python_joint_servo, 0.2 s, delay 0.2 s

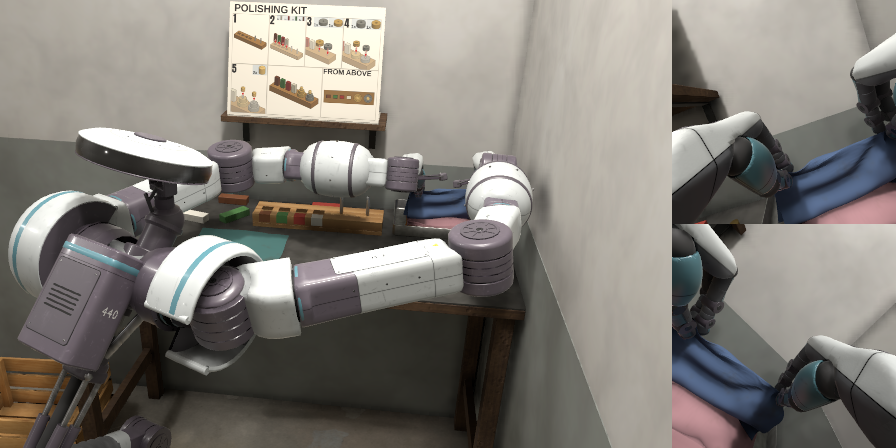R joints -33 127 76 74 100 -22 -13, 1061 -377 927, 55 6 -83, 73 44 51, 0, tips 22 54 154, 31 70 156, 6 59 154. L joints 138 -2 -90 70 26 -92 104, 988 -207 910, 56 3 -82, -72 -47 -51, 0, tips 19 -46 154, 30 -63 155, 6 -66 153. Torso joints 166. Base. Camera -586 -866 1582, 78 46 -43, 52 -85 3
right.servo_j([-0.569, 2.212, 1.333, 1.284, 1.750, -0.388, -0.234])
right.gripper.move(0.000)
right.move_thumb(0.022, 0.054, 0.154)
right.move_index(0.031, 0.070, 0.156)
right.move_middle(0.006, 0.059, 0.154)
left.servo_j([2.406, -0.037, -1.574, 1.225, 0.453, -1.611, 1.818])
left.gripper.move(0.000)
left.move_thumb(0.019, -0.046, 0.154)
left.move_index(0.030, -0.063, 0.155)
left.move_middle(0.006, -0.066, 0.153)
torso.move(0.166)
base.move(0.000, 0.000, 0.000)

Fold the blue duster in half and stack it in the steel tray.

right.servo_j([-0.594, 2.252, 1.352, 1.230, 1.778, -0.367, -0.270])
right.gripper.move(0.001)
right.move_thumb(0.022, 0.066, 0.150)
right.move_index(0.030, 0.059, 0.152)
right.move_middle(0.006, 0.056, 0.153)
left.servo_j([2.405, -0.037, -1.592, 1.176, 0.442, -1.561, 1.814])
left.move_thumb(0.024, -0.072, 0.145)
left.move_index(0.028, -0.047, 0.148)
left.move_middle(0.007, -0.063, 0.151)
